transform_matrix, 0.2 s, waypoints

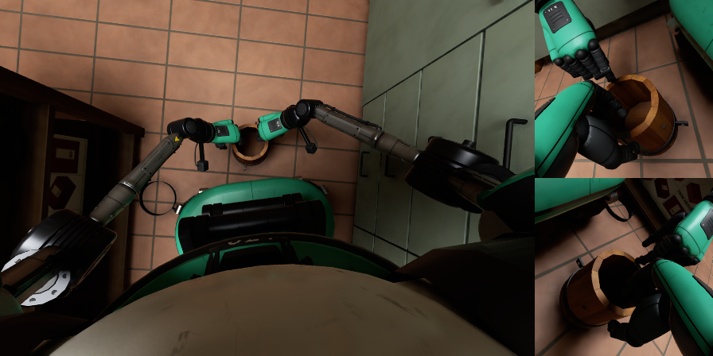R 381 -82 208, 5 -1 -100, -18 98 -1, 25, tips 15 19 124, 15 74 126, 7 44 75, -10 40 66, -21 39 60. L 363 48 208, -15 0 -99, -17 99 2, 25, tips 15 -19 124, 15 -75 126, 7 -44 74, -10 -40 66, -22 -39 60. Base. Head -8 62. Camera 248 -9 964, -2 -7 -100, -12 -99 7
right matrix: -0.982 -0.183 0.049 0.381 -0.184 0.983 -0.005 -0.082 -0.048 -0.014 -0.999 0.208; gripper: 0.025; thumb: 0.015 0.019 0.124; index: 0.015 0.074 0.126; middle: 0.007 0.044 0.075; ring: -0.010 0.040 0.066; little: -0.021 0.039 0.060
left matrix: -0.976 -0.165 -0.145 0.363 -0.167 0.986 -0.003 0.048 0.144 0.022 -0.989 0.208; gripper: 0.025; thumb: 0.015 -0.019 0.124; index: 0.015 -0.075 0.126; middle: 0.007 -0.044 0.074; ring: -0.010 -0.040 0.066; little: -0.022 -0.039 0.060
base: 0.000 0.000 0.000
head: -0.141 1.081

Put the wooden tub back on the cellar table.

right matrix: -0.983 -0.175 0.045 0.381 -0.176 0.984 -0.004 -0.082 -0.044 -0.012 -0.999 0.198; thumb: 0.015 0.018 0.124; middle: 0.006 0.044 0.075; little: -0.021 0.039 0.059
left matrix: -0.977 -0.163 -0.137 0.361 -0.165 0.986 -0.001 0.048 0.135 0.022 -0.991 0.202; thumb: 0.015 -0.020 0.124; middle: 0.007 -0.044 0.073; little: -0.021 -0.039 0.060
